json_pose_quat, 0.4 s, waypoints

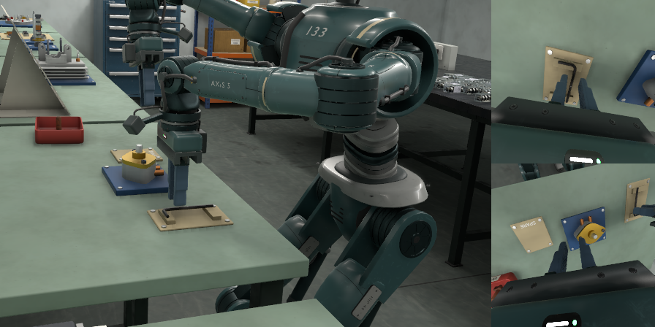R 418 -90 149, 0 27 -96, 0 96 27, 23. L 431 185 39, 0 0 -100, 0 -100 0, 22. Base. Camera 735 1183 417, -38 -88 -29, -92 38 7
{"right": {"position": [0.418, -0.090, 0.149], "rotation": [0.002, 0.001, 0.991, 0.136], "gripper": 0.023}, "left": {"position": [0.431, 0.185, 0.039], "rotation": [0.002, -1.000, -0.001, 0.002], "gripper": 0.022}, "base": [0.000, 0.000, 0.000]}

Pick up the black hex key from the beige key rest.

{"left": {"position": [0.431, 0.185, 0.019]}}
